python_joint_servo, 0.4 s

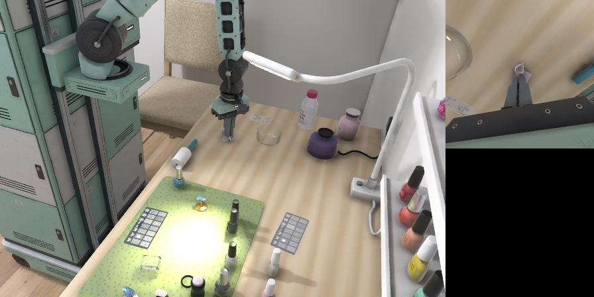R joints -22 42 -4 131 20 8 37, 565 -4 26, 0 0 -100, -60 -80 0, 2. Torso joints 652. Camera 837 -954 674, -24 77 -59, 94 33 5
arm.servo_j([-0.381, 0.733, -0.063, 2.285, 0.344, 0.132, 0.639])
arm.gripper.move(0.002)
torso.move(0.652)

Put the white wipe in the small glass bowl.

arm.servo_j([-0.475, 0.649, -0.186, 2.129, 0.305, 0.389, 0.690])
arm.gripper.move(0.001)
